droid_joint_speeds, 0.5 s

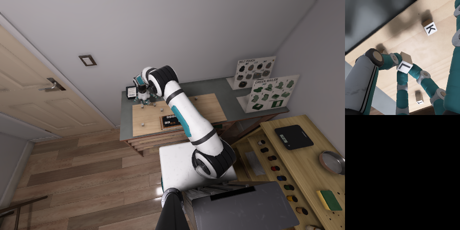R joints -27 62 70 0 47 -156, 648 298 918, 0 0 -100, -100 -4 0, 14, tips 0 -15 146, 99 -32 140, 9 13 147, -8 11 145, -100 -32 140. Torso joints 818. Base. Head -10 60. Camera 9 178 1747, 49 -9 -87, -17 -98 0

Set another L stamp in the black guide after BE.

[0.07, -0.33, 0.66, 0.00, -0.33, 1.80, 1.00, 0.000, 0.000, 0.000, -0.013, 0.003, 0.006, 0.000, 0.000, 0.000, 0.000, 0.000, 0.000, 0.008, 0.003, 0.005, 0.000, 0.000, 0.000, 0.000, 0.00, 0.00]
